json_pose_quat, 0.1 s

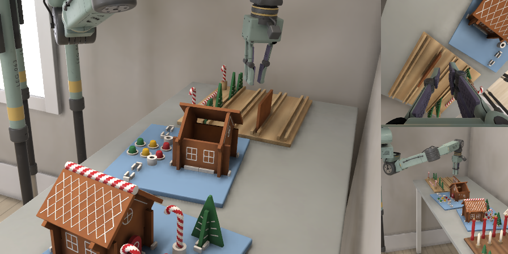R 763 13 161, -4 -1 -100, -81 -58 4, 20. Base. Camera 1005 -1017 474, -34 85 -40, 92 39 3
{"arm": {"position": [0.763, 0.013, 0.161], "rotation": [0.013, 0.889, -0.457, -0.016], "gripper": 0.020}, "base": [0.000, 0.000, 0.000]}

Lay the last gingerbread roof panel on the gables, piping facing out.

{"arm": {"position": [0.768, 0.057, 0.156], "rotation": [0.079, 0.835, -0.544, 0.033]}}
